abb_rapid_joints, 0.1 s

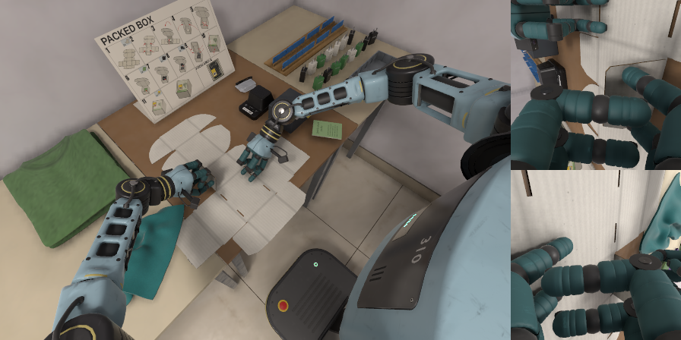R joints 64 39 -92 83 -54 41 103, 488 -27 35, 0 79 -62, 0 62 79, 0, tips 18 -27 132, 19 -21 85, -19 -21 85, -19 -28 131. L joints 76 34 -104 67 -26 49 85, 549 51 77, 0 -84 -54, 0 54 -84, 0, tips 18 30 131, 19 21 84, -19 21 84, -19 25 131. Torso joints 699. Base. Camera 209 185 654, 37 -35 -86, -72 -70 -2
T_ROB_R: MoveAbsJ [63.9,39.4,-91.8,82.7,-53.6,41.1,102.7], vmax, fine, tool0;
T_ROB_R: g_MoveTo 0.0;
T_ROB_R: Set_thumb [17.6,-27.0,131.9];
T_ROB_R: Set_index [18.6,-21.3,84.9];
T_ROB_R: Set_middle [-18.6,-21.3,84.9];
T_ROB_R: Set_ring [-18.6,-28.1,130.6];
T_ROB_L: MoveAbsJ [76.2,34.5,-103.9,66.9,-25.9,48.7,84.9], vmax, fine, tool0;
T_ROB_L: g_MoveTo 0.0;
T_ROB_L: Set_thumb [18.4,29.6,130.8];
T_ROB_L: Set_index [18.6,21.5,84.5];
T_ROB_L: Set_middle [-18.6,21.5,84.5];
T_ROB_L: Set_ring [-18.6,24.8,131.1];
Set_torso [699.3];
Set_base [0.0,0.0,0.0];

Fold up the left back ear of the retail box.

T_ROB_R: MoveAbsJ [62.9,39.0,-91.6,81.6,-53.3,41.2,101.5], vmax, fine, tool0;
T_ROB_R: Set_thumb [18.6,-31.0,130.9];
T_ROB_R: Set_index [18.6,-21.5,85.0];
T_ROB_R: Set_middle [-18.6,-21.5,85.0];
T_ROB_R: Set_ring [-18.6,-30.1,131.6];
T_ROB_L: MoveAbsJ [74.5,30.1,-103.7,64.1,-25.9,46.8,85.0], vmax, fine, tool0;
T_ROB_L: Set_thumb [18.2,29.1,131.0];
T_ROB_L: Set_index [18.6,21.5,84.2];
T_ROB_L: Set_middle [-18.6,21.5,84.2];
T_ROB_L: Set_ring [-18.6,23.7,130.9];
Set_base [0.0,0.1,0.0];
